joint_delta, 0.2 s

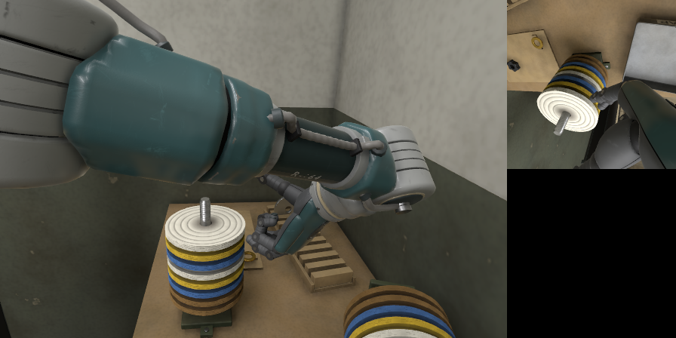R joints 89 85 -107 87 137 -91 66, 371 -338 293, -31 95 -7, 2 -7 -100, 96, tips 15 -12 123, 24 104 125, 6 102 126, -10 40 66, -21 39 60. Torso joints 777. Base. Camera 135 -718 527, 48 80 -36, 86 -50 4

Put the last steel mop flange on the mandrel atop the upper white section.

R501498500501497500501500t500500500i500500500m500502500l500500499 B500500500
